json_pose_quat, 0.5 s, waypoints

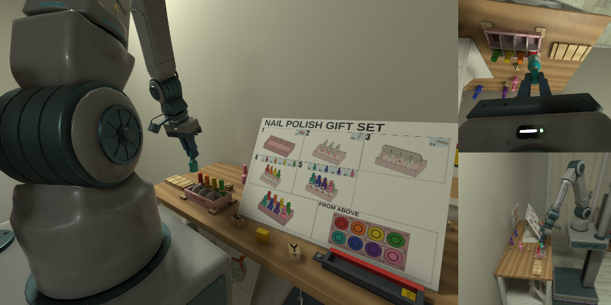R 395 280 160, 34 8 -94, -21 98 1, 15. Base. Camera 19 -290 341, 67 69 -27, 71 -70 -6
{"arm": {"position": [0.395, 0.280, 0.160], "rotation": [0.176, -0.106, 0.978, 0.022], "gripper": 0.015}, "base": [0.000, 0.000, 0.000]}

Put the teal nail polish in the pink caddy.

{"arm": {"position": [0.381, 0.279, 0.123], "rotation": [0.170, -0.102, 0.980, 0.018], "gripper": 0.000}, "base": [0.000, 0.000, 0.001]}
